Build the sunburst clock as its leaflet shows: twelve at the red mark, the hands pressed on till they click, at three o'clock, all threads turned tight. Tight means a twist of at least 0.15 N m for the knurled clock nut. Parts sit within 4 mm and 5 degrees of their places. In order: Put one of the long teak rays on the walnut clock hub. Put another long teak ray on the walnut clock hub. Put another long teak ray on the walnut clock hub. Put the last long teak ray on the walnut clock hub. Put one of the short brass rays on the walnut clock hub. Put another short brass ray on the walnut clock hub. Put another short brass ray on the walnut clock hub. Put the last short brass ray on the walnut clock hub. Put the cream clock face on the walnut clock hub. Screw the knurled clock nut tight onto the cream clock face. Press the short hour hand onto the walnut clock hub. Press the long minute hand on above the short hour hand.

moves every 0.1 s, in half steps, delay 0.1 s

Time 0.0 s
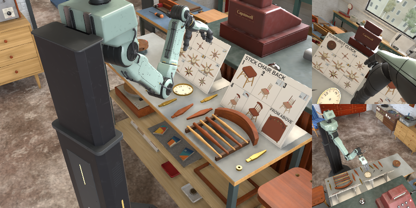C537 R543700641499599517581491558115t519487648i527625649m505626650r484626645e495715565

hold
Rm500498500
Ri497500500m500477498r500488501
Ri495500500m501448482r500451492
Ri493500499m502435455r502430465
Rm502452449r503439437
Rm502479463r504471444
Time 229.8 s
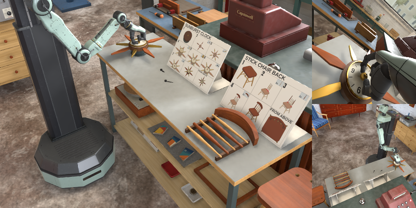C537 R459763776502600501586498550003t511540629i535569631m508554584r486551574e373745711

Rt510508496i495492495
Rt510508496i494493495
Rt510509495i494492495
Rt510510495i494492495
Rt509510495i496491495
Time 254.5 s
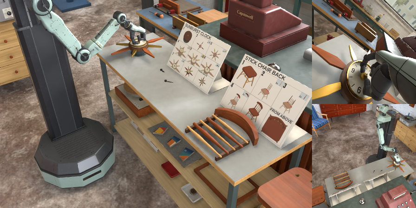C537 R459763776502600501586498550001t509541629i535569630m508553584r486550575e373745710

Rt510507497
Rt510507496i494493495
Rt510508496i494493495
Rt510508496i494493495
Rt509509496i495492495
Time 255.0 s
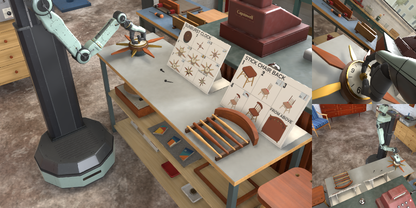C537 R459763776502600501586498550006t514538629i531571631m508553584r486550575e373745711

Rt509510495
Ri498491495
Rt503499499i499501499
Rt501498499i499504499
Rt501497500i501505500
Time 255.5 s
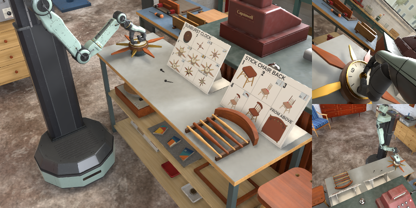C537 R459763776502600501586498550009t522536629i524574631m508553584r486550575e373745710

Rt497499500i504503500
Rt492500500i509500500
Rt487502500i512496500
Rt487504500i510495500
Rt494506499i504493499
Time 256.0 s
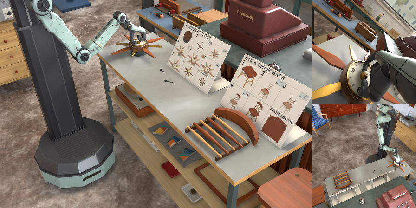C537 R459763776502600501586498550012t514534629i533577631m508553584r486550575e373745710

Rt502509499i498491498
Rt508512497i494489496
Rt509509498i494491496
hold
Rt509507497i495493496
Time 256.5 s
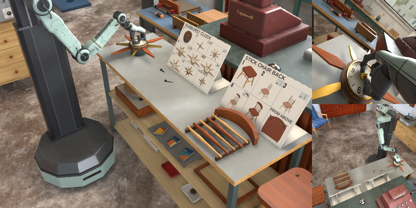C537 R459763776502600501586498550001t510541629i536569630m508553584r486550575e373745710

Rt509507496i494493495
Rt510507496
Rt510508496i494493495
Rt510509495i495492495
Rt510509495i495492495
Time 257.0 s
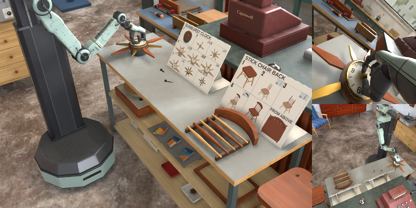C537 R459763776502600501586498550006t515538629i531572631m508553584r486550575e373745710

hold
Rt503499499i497500499
Rt502498500i499503500
Rt501497500i500505500
Rt499498500i502504500
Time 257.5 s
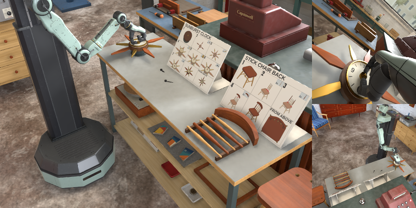C537 R459763776502600501586498550011t521535629i524575631m508553584r486550575e373745710

Rt494500500i507501500
Rt488502500i511497500
Rt487504500i512494500
Rt491505499i507494499
Rt500508498i501492498
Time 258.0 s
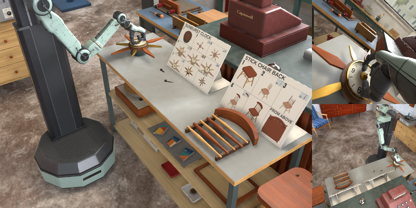C537 R459763776502600501586498550010t511535629i535575631m508553584r486550575e373745710

Rt506511498i495490497
Rt508512497i493489496
Rt509508498i495493497
R500502500t509507497i495493496
Rt510507496i495493495
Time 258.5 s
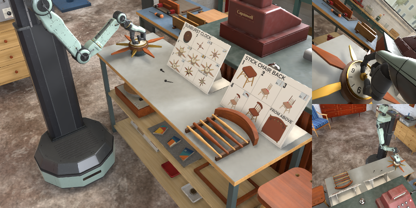C537 R459763776502600501586498550002t510541629i535569631m508553584r486550575e373745710

Rt510507496i494493495
Rt510508496i494493495
Rt510509496
Rt510509496i496492495
Ri497491495
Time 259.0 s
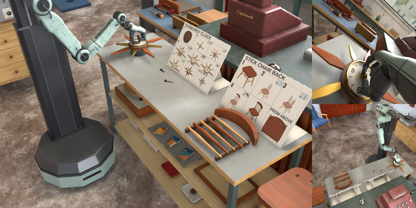C537 R459763776502600501586498550007t517537629i529573631m508553584r486550575e373745710

Rt508510495
Rt503499499i498502499
Rt502497499i499505499
Rt500497500i500505500
Rt496499500i504502500
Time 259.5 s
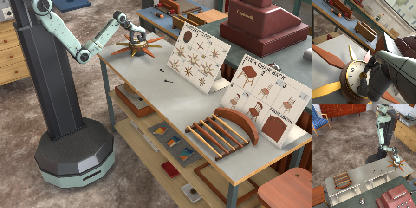C537 R459763776502600501586498550011t521535629i524576630m508553584r486550575e373745710

Rt491501500i510498500
Rt487503500i513495500
Rt489505500i509494500
Rt496506499i503493499
Rt503510498i496491497
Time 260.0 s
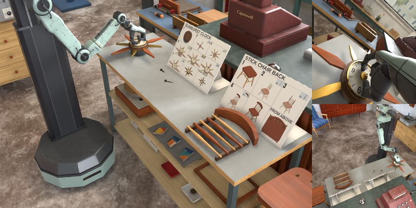C537 R459764776502600501586498550009t509536629i537574630m508553584r486550575e373745710

Rt508512497i494489496
Rt509508498
Ri495493497
Rt509507497i494493496
Rt510507496i494493495
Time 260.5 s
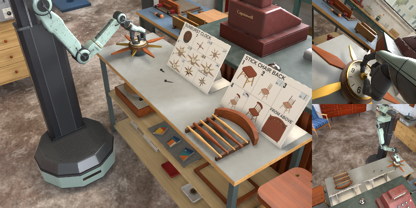C537 R459763776502600501586498550002t511540629i535569631m508553584r486550575e373745710

Rt510508496i494493495
Rt510508496i494493495
Rt510509496
Rt509510495i496491495
Rt508510495i498491495
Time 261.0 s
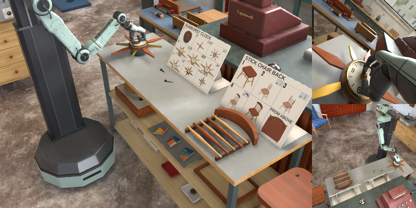C537 R459763776502600501586498550007t518537629i527573631m508553584r486550575e373745710

Rt504499499i498501499
Rt502498499i499503499
Rt501497500i500505500
Rt498498500i503503500
Rt493500500i508500500
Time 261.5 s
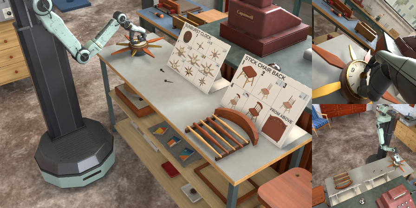C537 R459764776502600501586498550012t521534629i524577630m508553584r486550575e373745710

Rt488502500i512496500
Rt487504500i511494500
Rt493506500i506494500
R500500500t501509499i499492498
Rt507511497i494490496
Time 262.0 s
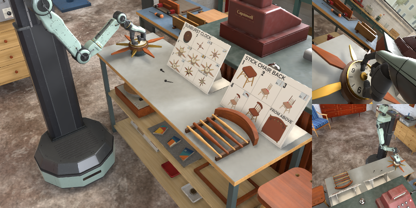C537 R459764776502600501586498550007t507537629i538573631m508553584r486550575e373745710

Rt508511497i494490496
Rt509508497
Rt509507497i495493496
Rt509507496
Rt510507496i494493495
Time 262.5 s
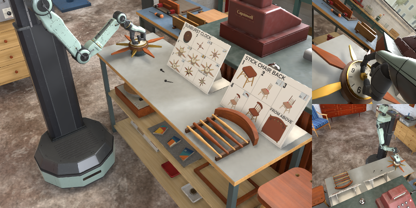C537 R459763776502600501586498550003t511540629i534570631m508553584r486550575e373745710

Rt511508496i494493495
Rt511508496i494493495
Rt511509495i495492495
R500502500500500500500i497491495
Rt508510496
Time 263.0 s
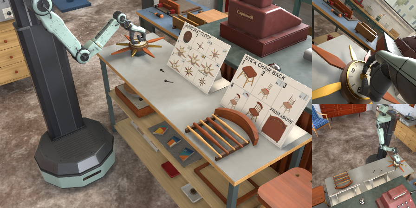C537 R459763776502600501586498551007t517537629i527573631m508553584r486550575e373745710

Rt504498500i498502499
Rt504496500i499505499
Rt502497500i501505499
Rt495499500i505502500
Rt489501500i510498500
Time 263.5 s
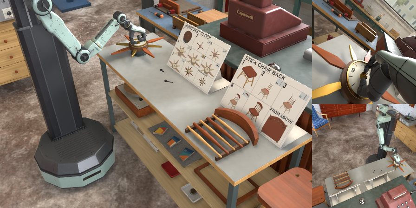C537 R459764776502600501586498551013t522534629i525578630m508553584r486550575e373745710

Rt486503500i512495500
Rt490504500i508494500
Rt498507499i502493499
Rt505510498i496490497
Rt508512497i494489496
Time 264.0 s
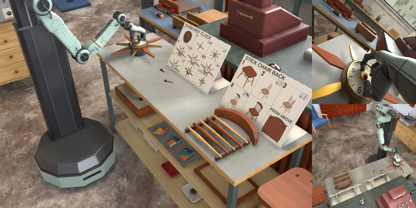C537 R459764776502600501586498551006t508538629i537572630m508553584r486550575e373745710

Rt509508498i495492497
hold
Rt510507497i494493496
Rt511507496i494493495
Rt512507496i493493495
